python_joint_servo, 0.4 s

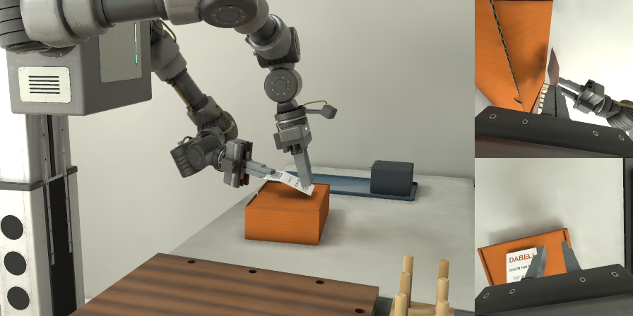R joints 99 0 -116 89 -64 -5 0, 567 -31 137, 26 -1 -97, -3 -100 0, 31. L joints 31 30 -101 120 68 -30 -77, 468 61 122, 89 -44 -12, 11 -6 99, 0. Torso joints 776. Base. Camera 679 -1144 410, -23 95 -20, 97 23 0
right.servo_j([1.734, 0.006, -2.028, 1.548, -1.120, -0.088, 0.003])
right.gripper.move(0.031)
left.servo_j([0.544, 0.522, -1.757, 2.097, 1.195, -0.519, -1.341])
left.gripper.move(0.000)
torso.move(0.776)
base.move(0.000, 0.000, 0.000)

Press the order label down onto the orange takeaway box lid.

right.servo_j([1.701, -0.187, -2.047, 1.348, -1.112, -0.031, 0.017])
left.servo_j([0.544, 0.517, -1.790, 2.021, 1.191, -0.482, -1.274])
left.gripper.move(0.003)
